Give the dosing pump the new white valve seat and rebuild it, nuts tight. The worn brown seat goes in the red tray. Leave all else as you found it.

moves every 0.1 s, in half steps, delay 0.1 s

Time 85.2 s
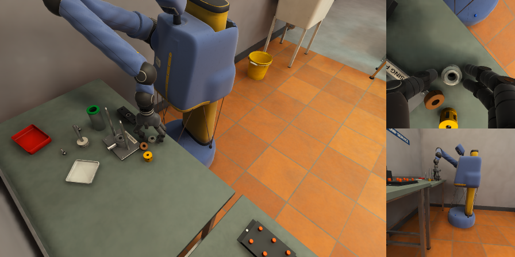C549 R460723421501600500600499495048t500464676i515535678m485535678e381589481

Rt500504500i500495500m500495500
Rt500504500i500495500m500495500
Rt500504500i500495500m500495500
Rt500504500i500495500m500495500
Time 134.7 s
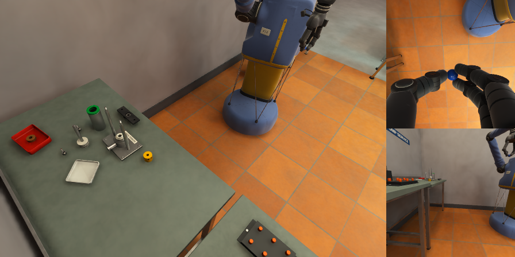C549 R651649518500600500577500564010t500483676i515516678m485514678e566557590

B538491488
B540490487
B543488486
B546487485
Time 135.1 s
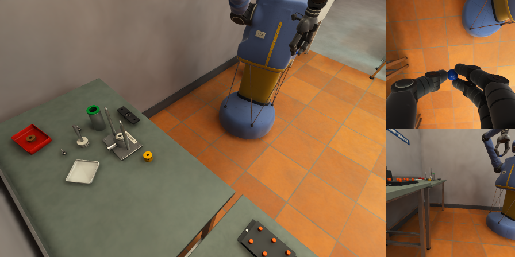C549 R637649507500600500579500561010t500483676i515516678m485514678e556557584

B549487484
B552486483
B554485483
B556485482
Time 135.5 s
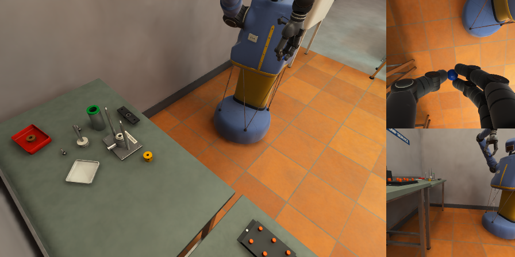C549 R612649491500600500582500557010t500483676i515516678m485514678e533557570

B558484481
B559484481
B561483481
B563483480
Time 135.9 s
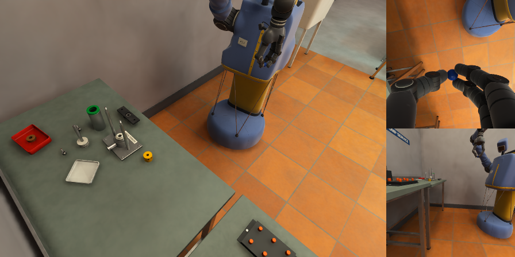C549 R589649477500600500585500553010t500483676i515516678m485514678e517557562

B563483479
B563483479
B564482479
B565482479
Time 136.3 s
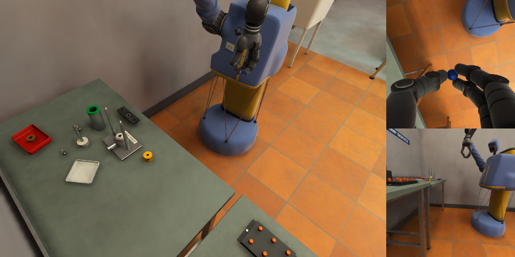C549 R556649460500600500588500547010t500483676i515516678m485514678e487557548

B565482479
B565482479
B564483480
B563483480
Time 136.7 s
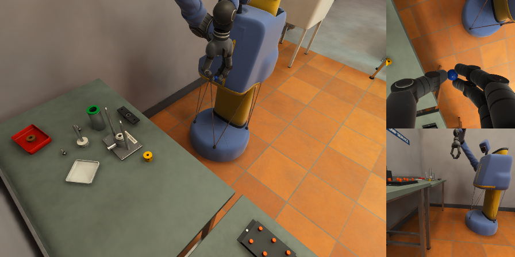C549 R525649446500600500591499541010t500483676i515516678m485514678e462557538

R506498502499500502500 B562483480
B560483480
B559484481
B558484481
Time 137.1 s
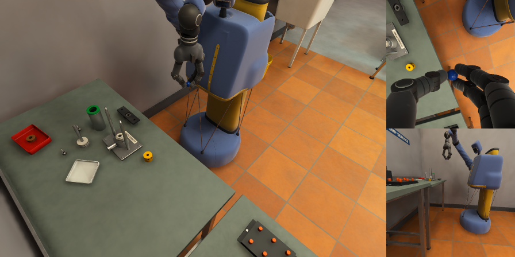C549 R499649436500600500593500537010t500483676i515516678m485514678e444556532

B555485482
Ri500492497m500496499 B553486483
B551487484
B549487484
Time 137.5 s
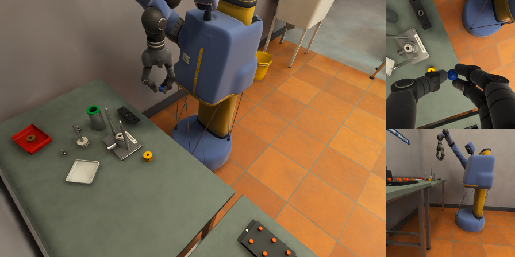C549 R472649427500600500595500532010t500483676i515516678m485514678e421556526

B545487485
B542488487
B540490488
R503498500 B537491488
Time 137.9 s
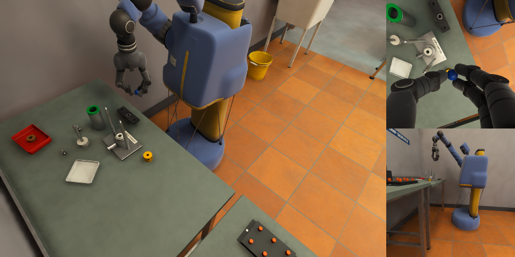C549 R447648421500600500596500528010t500483676i515516678m485514678e398556521

B532491489
B529492490
B526493492
B522494493
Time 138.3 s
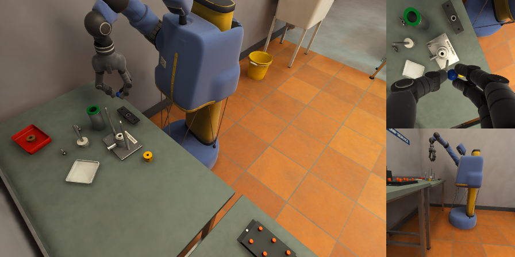C549 R432649417500600500597500525010t500483676i515516678m485514678e385556519

B518495494
B514497496
B510498497
B506499498
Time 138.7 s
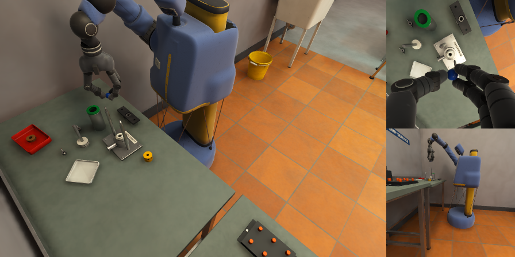C549 R424649415500600500597500524010t500483676i515516678m485514678e379556517

hold
hold
hold
R503520500e500500500
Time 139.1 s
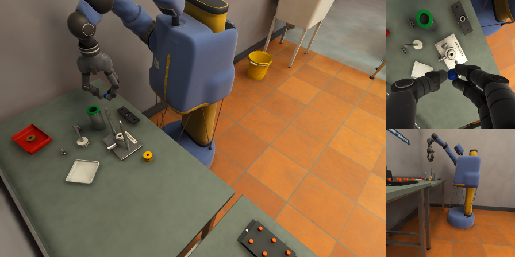C549 R424649415500600500597500523010t500483676i515516678m485514678e379556517

R501546498e498502499
R503578500e479522485
R504598498e456544471
R504614498500500497500e448556463
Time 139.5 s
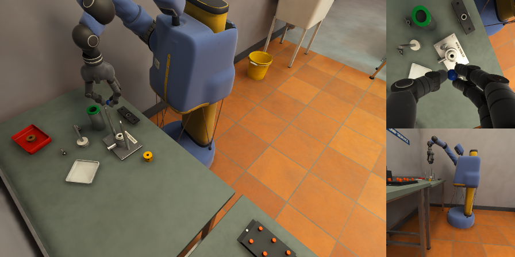C549 R424663415500600500597500523010t500483676i515516678m485514678e375560514

R504614498e451558462
R504612501e456560461
R506612502e460562459
R504604501e466558461
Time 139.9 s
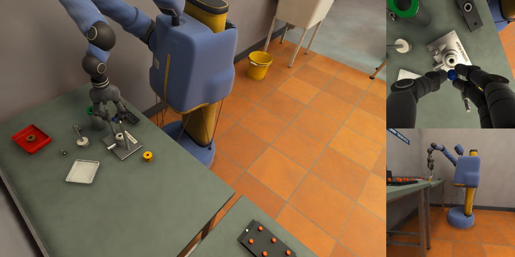C549 R424687415501600500597499523010t500483676i515516678m485514678e367572506

R504594501e471554465
R503570500e480540473
R502546501e484528484
R503520500e490514493
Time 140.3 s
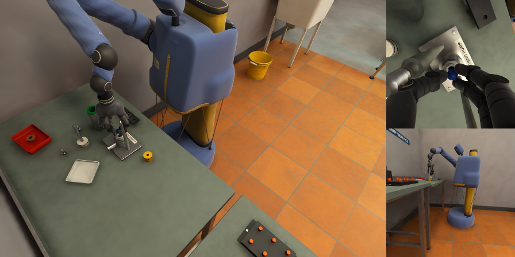C549 R424702414501600500597499523010t500483676i515516678m485514678e364579501

hold
hold
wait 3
R500498500
hold
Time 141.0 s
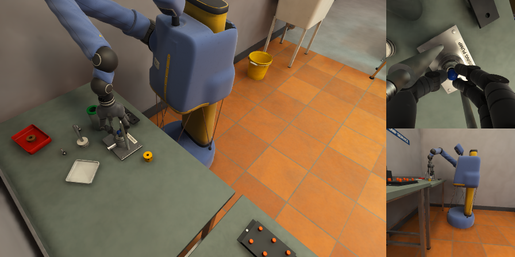C549 R424704414501600500597499523010t500483676i515516678m485514678e363581500

hold
hold
R504504498
R503510495501500498500
R502514497
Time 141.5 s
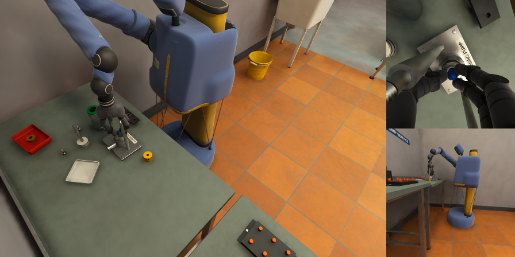C549 R424705414501600500597499523010t500483676i515516678m485514678e363582499

R503512500
hold
R503500500
hold
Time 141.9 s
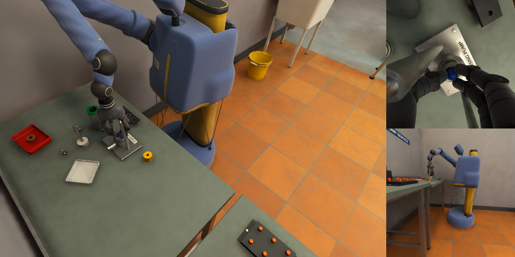C549 R424707414502600500597498523010t500483676i515516678m485514678e362583498

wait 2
Rt500505498i500494498m500497499
R503496500t500502499i500498499m500499499
Rt500499500i500501500m500501500
R503496500t500498500i500502500m500502500
R503496500t500497500i500503500m500504500
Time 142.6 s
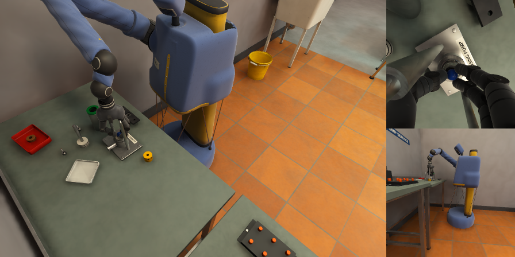C549 R424707414502600500597498523011t500482676i515517678m485515678e362583498

R503492500t500500499i500500499m500501500
R503480500t500496500i500505500m500506500
R503462500t500487500i500513500m500514500
R503438500t500484501i500515501m500516500e513468524
